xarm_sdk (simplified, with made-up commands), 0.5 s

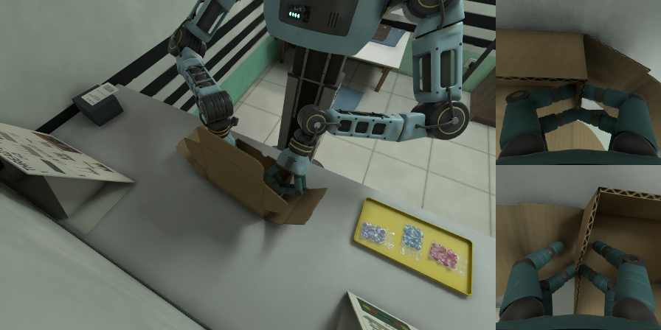R 446 -112 31, 6 0 -100, 2 100 0, 39, tips 18 -28 131, 19 28 131, -19 7 126, -19 -7 125. L 470 98 52, 56 -6 -83, 10 100 0, 0, tips 19 5 107, 19 -7 107, -19 -5 107, -19 5 107. Base. Camera 792 179 653, -50 -28 -82, -48 88 -1
right.set_servo_cartesian([445.7, -111.8, 30.7, 179.9, 3.5, 179.0])
right.set_gripper_position(299)
right.move_thumb(18.4, -27.7, 130.7)
right.move_index(18.6, 27.8, 131.2)
right.move_middle(-18.6, 7.2, 125.7)
right.move_ring(-18.6, -7.1, 125.2)
left.set_servo_cartesian([470.3, 98.5, 51.8, -180.0, 34.3, 174.4])
left.set_gripper_position(0)
left.move_thumb(18.5, 5.0, 106.9)
left.move_index(18.6, -7.3, 106.9)
left.move_middle(-18.6, -5.1, 106.6)
left.move_ring(-18.6, 4.8, 106.5)
base.move(0.0, 0.0, 0.0)

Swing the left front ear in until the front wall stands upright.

right.set_servo_cartesian([446.0, -111.9, 28.0, 179.9, 3.1, 179.1])
right.set_gripper_position(305)
right.move_thumb(18.4, -28.7, 130.8)
right.move_index(18.6, 27.4, 131.2)
right.move_middle(-18.6, -2.8, 120.9)
right.move_ring(-18.6, 1.6, 121.2)
left.set_servo_cartesian([456.4, 98.4, 42.9, -179.9, 35.3, 178.6])
left.move_thumb(18.6, -4.3, 100.3)
left.move_index(18.6, 7.0, 95.6)
left.move_middle(-18.6, 7.2, 96.3)
left.move_ring(-18.6, -7.5, 96.2)
base.move(-0.1, 0.0, 0.0)
